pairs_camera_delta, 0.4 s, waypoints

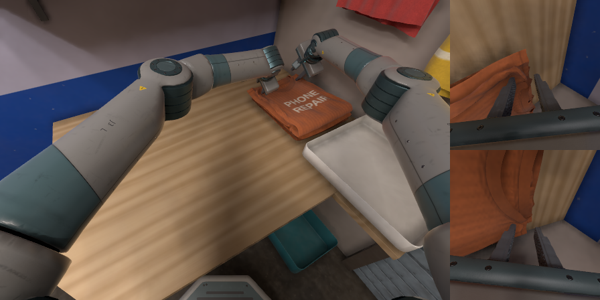R 329 -354 909, 0 0 100, -41 -91 0, 40. L 157 -274 842, 10 -5 99, -41 -91 0, 40. Base. Head 0 50. Camera 1349, 0 -64 -77

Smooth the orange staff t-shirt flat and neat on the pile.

R: position x=-1 y=-1 z=+4 rotation rx=+0.9 ry=-0.4 rz=+0.4 | L: position x=-3 y=-3 z=+3 rotation rx=+0.7 ry=-0.5 rz=+0.4 grip=+1 | base forward=+1 left=+0 turn_left=+0.0
